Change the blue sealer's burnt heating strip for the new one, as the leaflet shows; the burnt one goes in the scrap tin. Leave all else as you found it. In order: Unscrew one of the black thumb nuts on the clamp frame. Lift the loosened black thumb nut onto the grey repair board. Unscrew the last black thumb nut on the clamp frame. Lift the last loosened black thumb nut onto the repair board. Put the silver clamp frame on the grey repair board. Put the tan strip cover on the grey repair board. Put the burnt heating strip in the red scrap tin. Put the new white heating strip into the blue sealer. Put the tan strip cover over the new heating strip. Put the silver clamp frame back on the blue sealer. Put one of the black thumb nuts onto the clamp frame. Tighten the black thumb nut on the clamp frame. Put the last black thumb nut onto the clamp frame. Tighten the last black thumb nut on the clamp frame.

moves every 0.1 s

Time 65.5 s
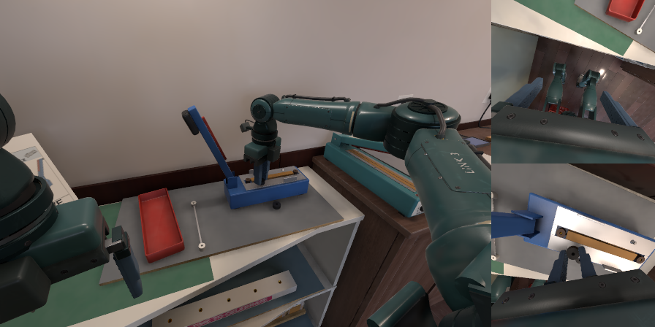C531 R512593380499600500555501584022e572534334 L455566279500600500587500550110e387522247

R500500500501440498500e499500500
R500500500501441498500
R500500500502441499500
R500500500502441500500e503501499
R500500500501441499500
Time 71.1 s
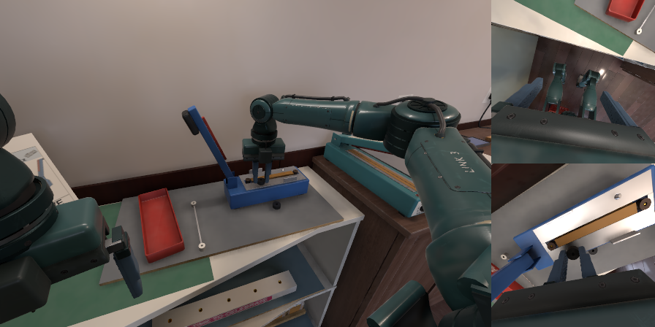C531 R512593380500600500598500521022e571533334 L455566279500600500587500550110e388522247

R500500500501440499500
R500500500501441499500e500500500
R500500500501441499500
R500500500501441499500
R500500500501441499500
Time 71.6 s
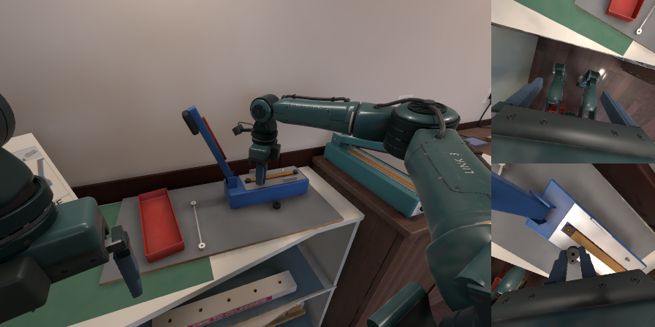C531 R512593380500600500524501597022e572534334 L455565279500600500587500550110e388522247

R500500500501441499500e500500500
R500500500502441499500
R500500500502441499500
R500500500501441499500e500501500
R500500500501441499500
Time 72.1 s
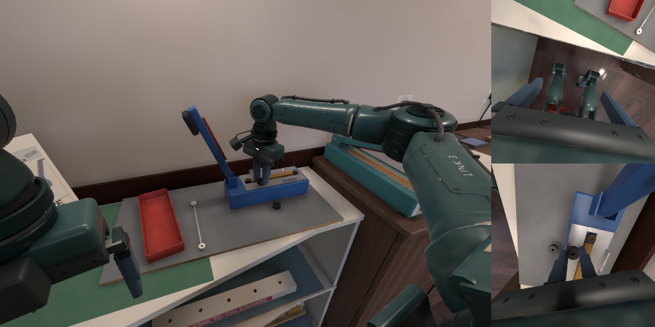C531 R512593380500600500423500564022e571535334 L455566279500600500587500550110e387522247

R500500500501441499500
R500500500501441500500e501502500
R500500500501441500500
R500500500501445499510
R500500500501466499500
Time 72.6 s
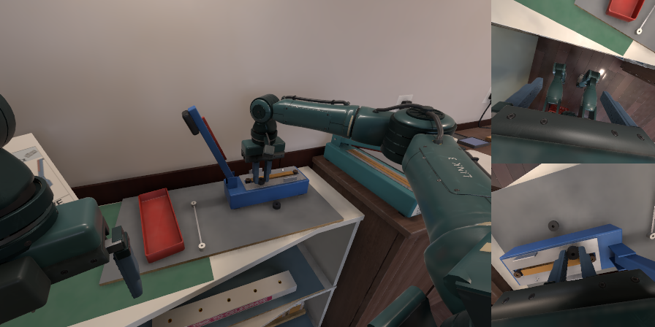C531 R512593380500600500408500462023e572537335 L455566279500600500587500550110e387522247

R500500500500487500500
hold
R500500500500505500500
R500500500500526500500e500494499
R500500500500547501500
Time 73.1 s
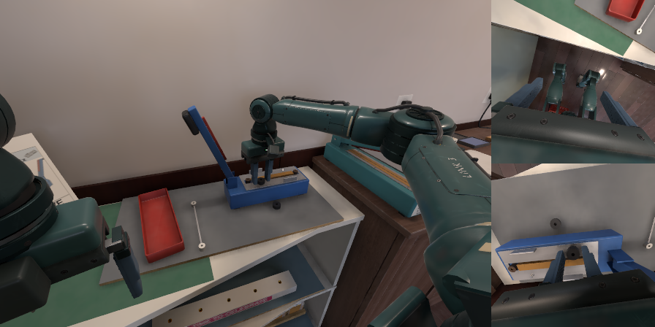C531 R512593380500600500406500466032e572536335 L455566279500600500587500550110e387522247

R500499500499557501500
R500500500499559501500
R500500500499559501500e501497499
R500500500499559501500
R500499500499559501500
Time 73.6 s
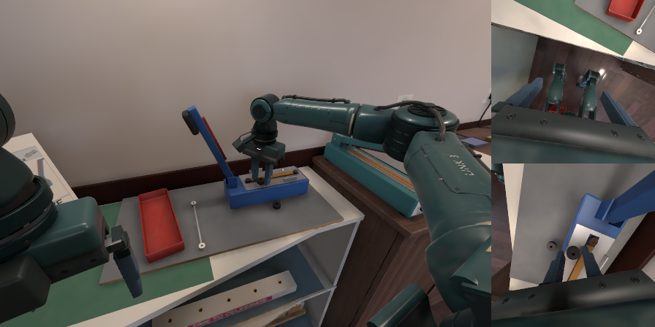C530 R512593380500600500427500568032e572535334 L455565280500600500587500550110e388522247

R500500500499559500500e500497499
R500500500499559500500
R500500500499559501500
R500501500499559501500e499497500
R500500500499559501500
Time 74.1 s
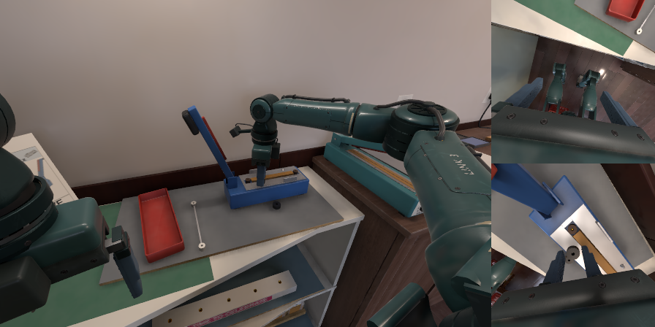C531 R512593380500600500529500596032e571534334 L455565279500600500587500550110e387522247

R500499500499559501500
R500500500499559501500e500495499
R500500500499559501500
R500500500499559501500
R500500500499559501500
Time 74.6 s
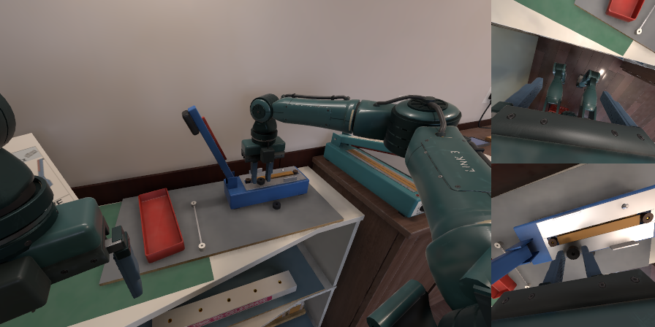C530 R512593380500600500599500516032e571533334 L455566280500600500587500550110e388522247

R500500500499560501500e499496500
R500500500499559501500
R500500500499559501500
R500500500499559501500e500496499
R500500500499559500500
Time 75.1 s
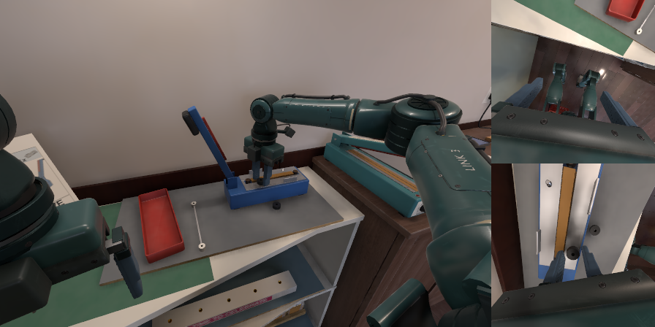C531 R512593380500600500558500418032e571531334 L455566279500600500587500550110e387523247

R500500500499559500500
R500500500499555501500e500496499
R500500500500534501500
R500500500500512500500
hold
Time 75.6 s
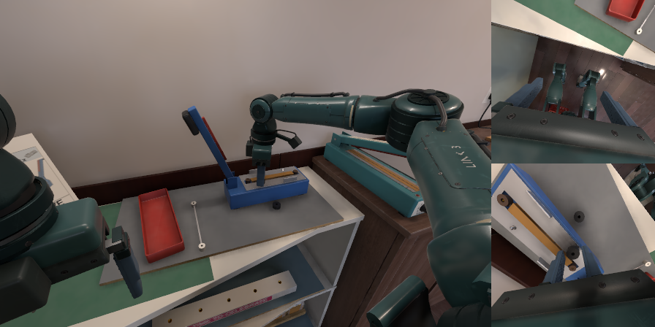C530 R512593380500600500486500401032e571530334 L455566279500600500587500550110e388522247

R500500500500500500500
hold
R500500500500500500486
hold
hold
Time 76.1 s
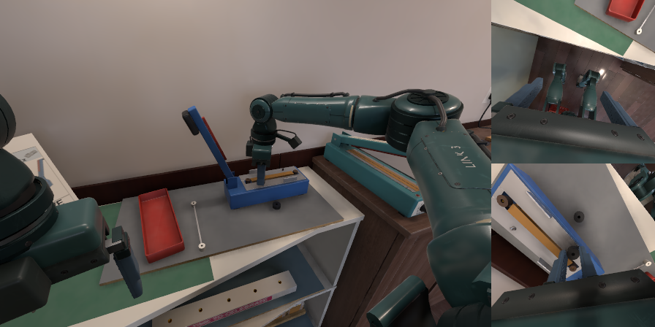C531 R512593380500600500486500401023e571530334 L455566279500600500587500550110e387522247

hold
R500500500500496500500
R500500500501475500495
R500500500501453499500
R500500500501443499500e501503500
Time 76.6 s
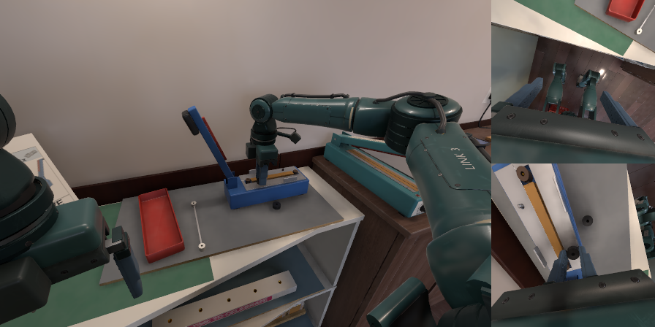C531 R512593380500600500533500405023e571531334 L455566279500600500587500550110e387522247

R500500500501441499500
R500500500501441499500e500500500
R500500500501441500500
R500500500501441499500
R500500500501441499500
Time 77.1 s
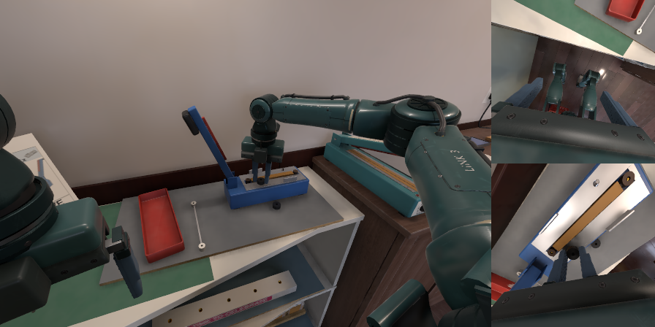C531 R512593380500600500599500488023e571532334 L455566279500600500587500550110e387522247

R500500500501440499500e500500500
R500500500501441499500
R500500500501441499500
R500500500501441499500
R500500500501441499500e500501500
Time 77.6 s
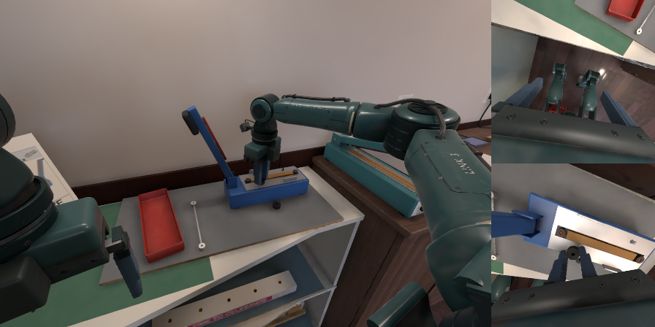C531 R512593380499600500554501584023e572534334 L455565279500600500587500550110e387522247

R500500500501441499500
R500499500502441498500
R500499500502440499500e500499500
R500500500501441499500
R500500500501441499500
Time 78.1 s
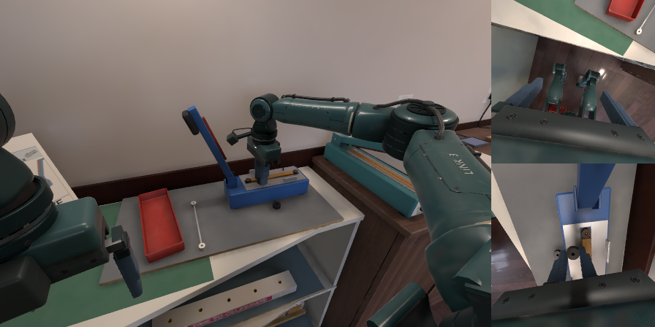C531 R512593380500600499449501586023e571534334 L455565279500600500587500550110e388522247

R500499500501441499500
R500499500501441500500e501501500
R500499500501441500500
R500499500502441500500
R500499500502441500500e501500500
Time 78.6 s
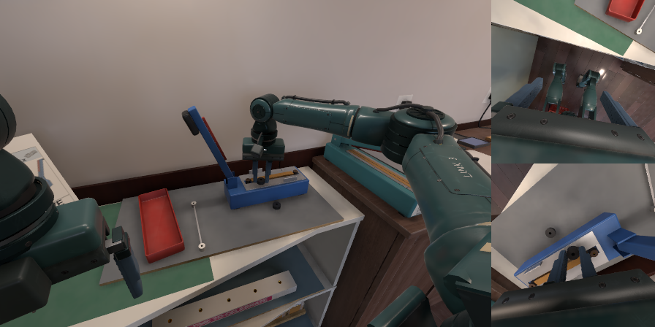C531 R512593380500600500400500491023e572537334 L455566279500600500587500550110e387522247

R500499500501445499510
R500499500501466499509
R500500500500488500500
hold
R500500500500504500500
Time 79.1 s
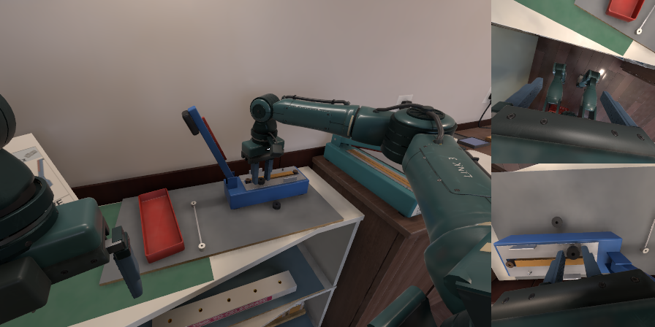C531 R512593380500600500412500452032e572537335 L455566279500600500587500550110e387522247

R500500500500525500500
R500500500499547501500e501497499
R500500500499557501500
R500499500499560501500
R500500500499560500500e500497499
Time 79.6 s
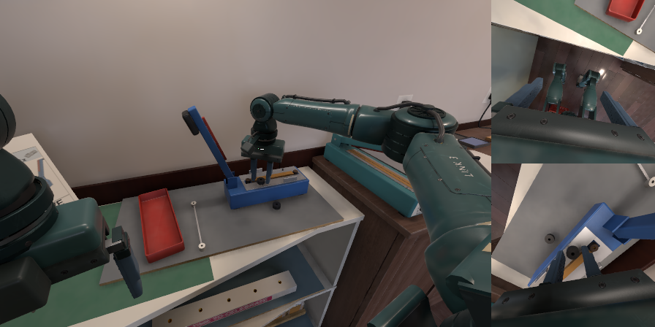C531 R512593380500600500409500541032e572536334 L455566279500600500587500550110e388522247

R501501500499559500500
R500500500499558501500
R500500500499559501500e499497500
R500500500499560501500
R499499500499560501500
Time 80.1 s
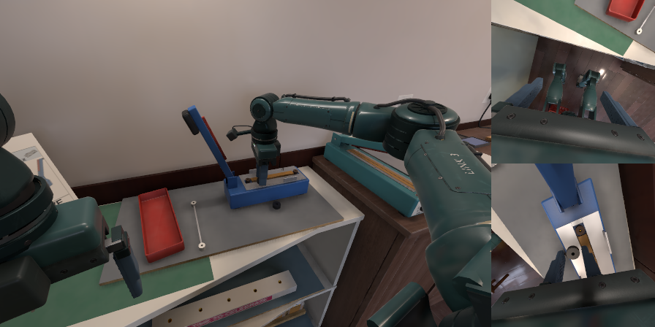C530 R512592380500600500497500600032e572534334 L455565279500600500587500550110e388522247

R500500500499559501500e499496500
R500500500499558501500
R500500499499559501500
R500501500499559500500
R500500500499559500500e498496500
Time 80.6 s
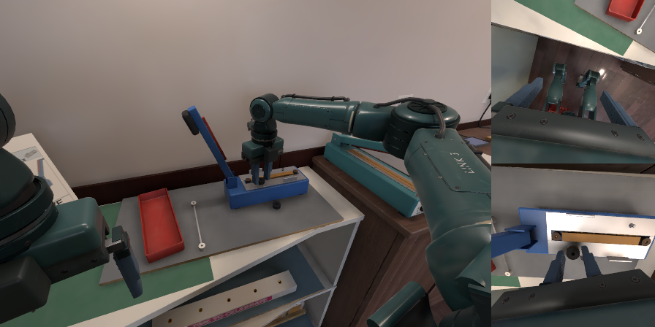C531 R512593380500600500588500547032e571534334 L455566279500600500587500550110e387522247

R500500500499559501500
R500500500499559501500
R500500500499559501500e500496499
R500500500500559501500
R500499500500559501500
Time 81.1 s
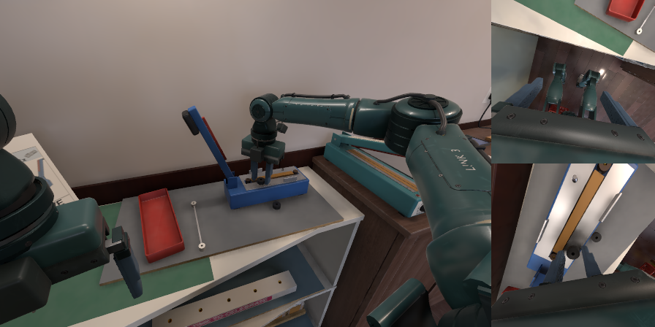C530 R512593380500600500581500441032e571532334 L455566279500600500587500550110e388522247

R500500500499559501500e500497499
R500500500499559501500
R500500500499559501500e500496499
R500500500499555501486
R500500500500534501500
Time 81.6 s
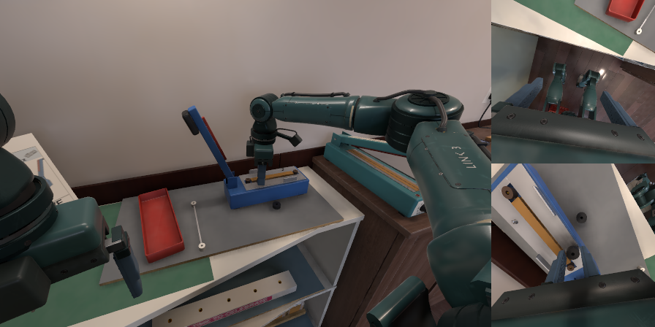C531 R512593380500600500490500401024e571530334 L455565280500600500587500550110e388522247

R500500500500512500500
hold
R500500500500496500500
R500500500500475500500
R500500500501453499500e500500500
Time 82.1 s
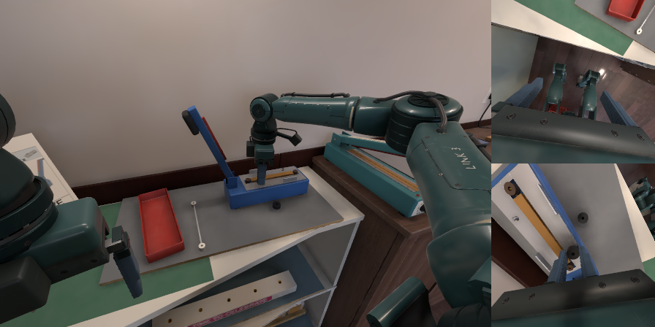C531 R512593380500600500511500401023e571531334 L455566279500600500587500550110e387522247

R500500500501443499500
R500500500501441499500
R500500500501441499500e501502500
R500500500501441499500
R500500500501441499500
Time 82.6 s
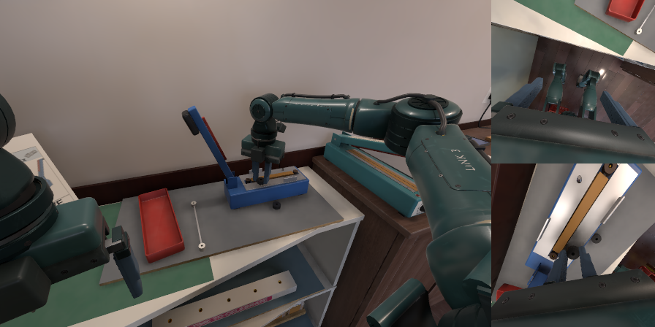C530 R512593380500600500594500466023e571532334 L455566280500600500587500550110e388522247

R500500500501441499500e501502500
R500500500501441499500
R500500500501441499500
R500500500501441498500e498501501
R500500500501440498500
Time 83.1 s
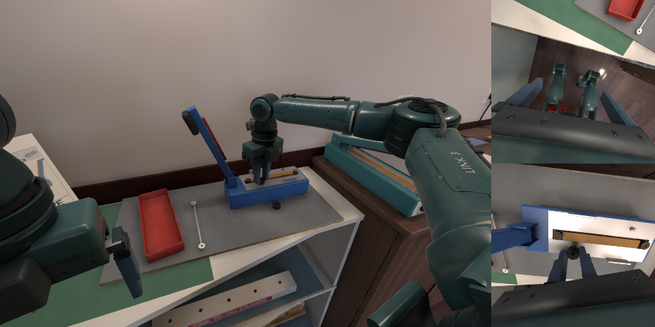C531 R512593380500600500572500570023e572533334 L455566279500600500587500550110e387522247

R500500500501441499500
R500500500501441499500e500501500
R500500500501441499500
R500500500501441499500
R500499500502441499500e501501500
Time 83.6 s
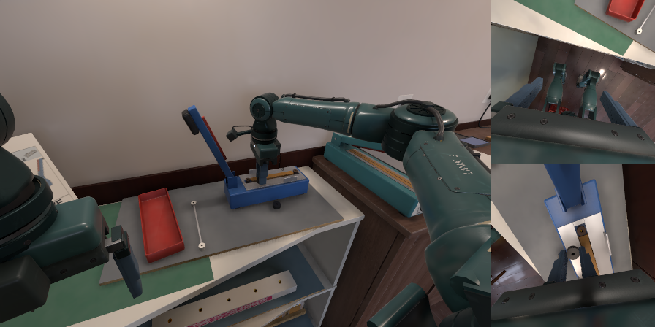C531 R512592380500600499469501595023e571535334 L455565279500600500587500550110e387522247

R500499500502441500500
R500498500501441500500
R500498500501441499500e500500500
R500497500501441499500
R500497500501440499500
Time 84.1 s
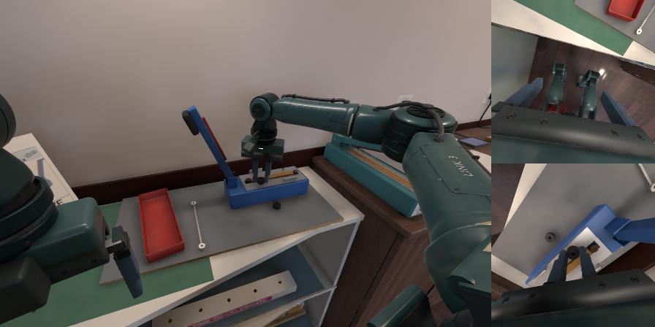C531 R512592380500600500401500514023e572536335 L455566279500600500587500550110e388522247

R500497500501441499500e501499499
R500499500501445500500
R500499500500466500500
R500500499500488500500
hold
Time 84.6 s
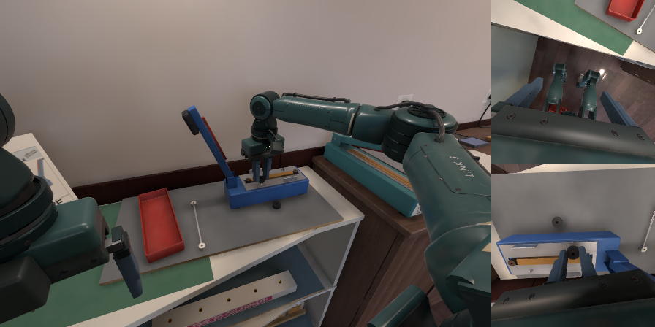C531 R512591380500600500413500452023e572536334 L455565279500600500587500550110e388522247

R500501500
R501499500
R500493500500501500500
R499487496500503500500
R496488482500509500500
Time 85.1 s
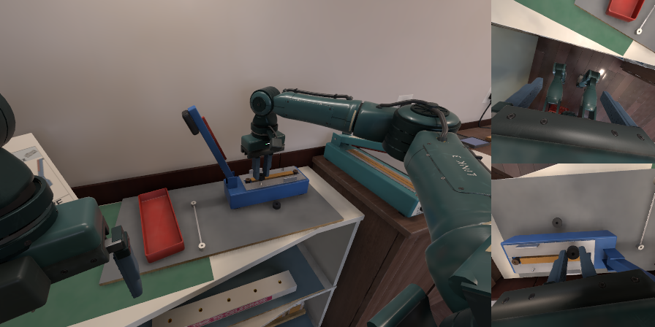C531 R512588379500600500411500453023e572535334 L455565279500600500587500550110e388522247

R493495469500515500500
R492515469499520500500e508500497
R493535476499522500500
R496542485499520500500
R499538493499516501500
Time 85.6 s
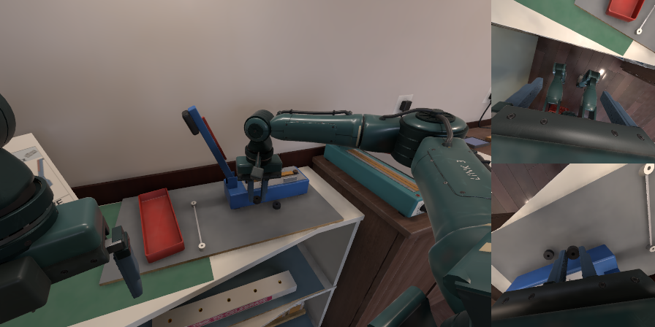C531 R509601365500600500401500490023e576537333 L455566279500600500587500550110e387522247

R500528498500510501500
R500520499500506500500
R499513500
R499508500
R500504500
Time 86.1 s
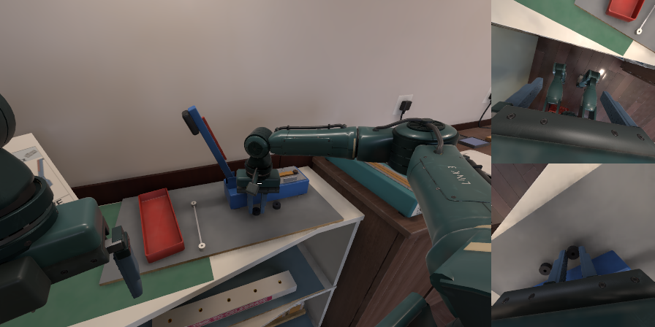C531 R509609365500600500400500498023e575542334 L455566279500600500587500550110e388522247

hold
hold
R500501500500500500510
R500501500500500500509
hold
hold
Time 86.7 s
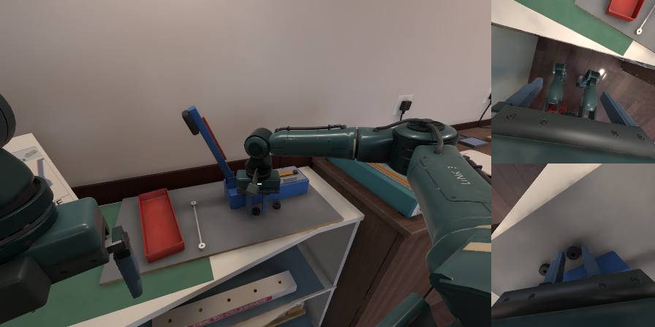C531 R509610365500600500400500498032e575542334 L455566279500600500587500550110e387522247

R500495500
R500485500
R500472500
R500460500e501483498
R500451502500501500500e499479498
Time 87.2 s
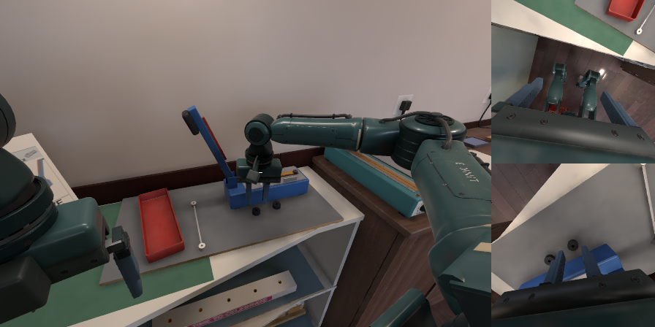C531 R509598365500600500400500498032e576537333 L455566279500600500587500550110e387522247

R498447505e495479499
R495454515500503500483
R491468530500508500500
R494491537500520500500
R502518535499537500500
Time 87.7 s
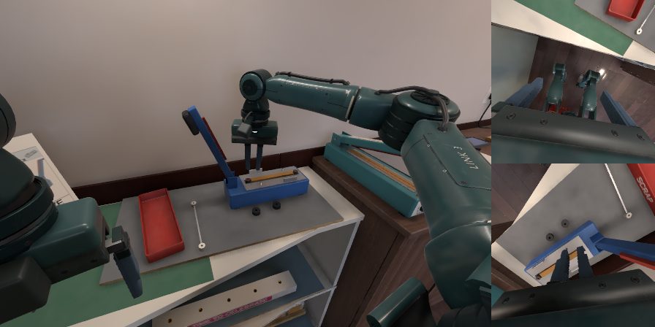C531 R506579376500600500401500513015e568530335 L455566279500600500587500550110e388522247

R508525535499549500500e485508505
R509508537500553500500e481500504
R506498534501550501500
R503505526501544501500
R502514517500533500500
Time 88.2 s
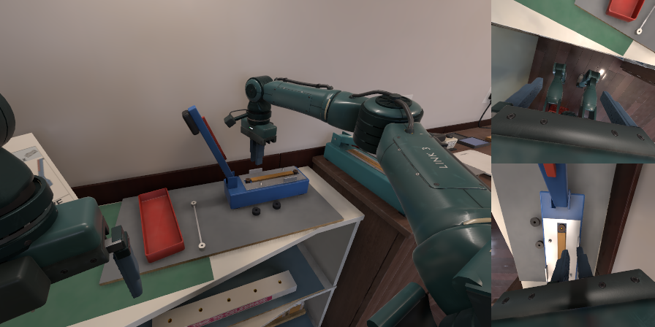C530 R509585394500600500449500586015e558533337 L455565279500600500587500550110e388522247

R501516508500522500500
R500512502500512500500
hold
hold
R500500500
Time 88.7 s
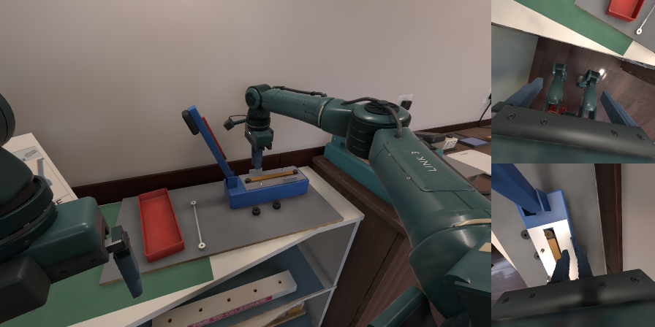C531 R509590396500600500469500595015e556535338 L455565279500600500587500550110e388522247

hold
R500501500
R499503500
R499505501
R499506501
R500506500
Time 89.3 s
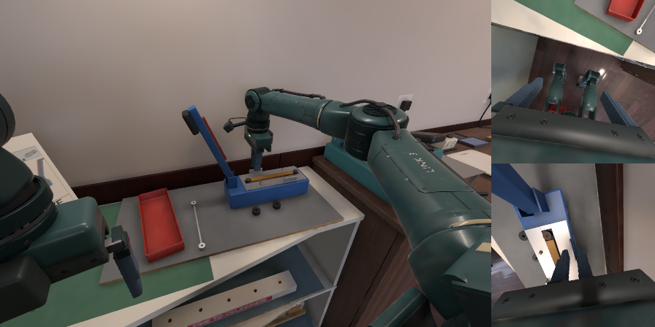C531 R509592396500600500469500595015e556536338 L455565279500600500587500550110e388522247

R500506500
R500505500
R500505500
R500505500
R500506500
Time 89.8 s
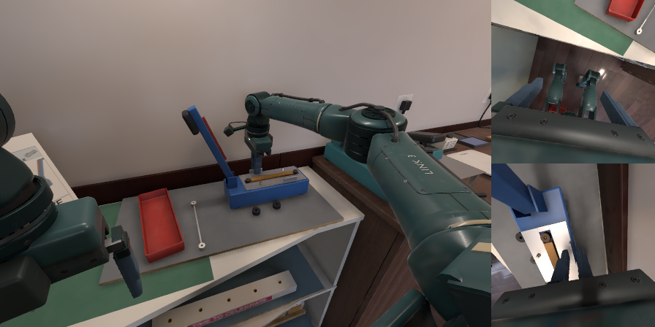C531 R509595396500600500469500595015e556537338 L455565279500600500587500550110e388522247

R500505500
R500505500
R500504500
R500500500
hold
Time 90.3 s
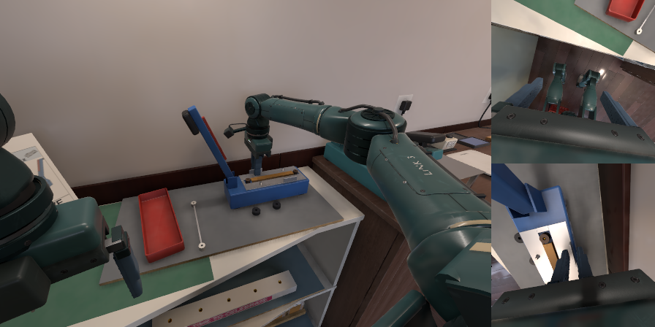C530 R509596396500600500469500595015e556538338 L455565280500600500587500550110e388522247

hold
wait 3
R500500500500500500485
hold
hold
hold
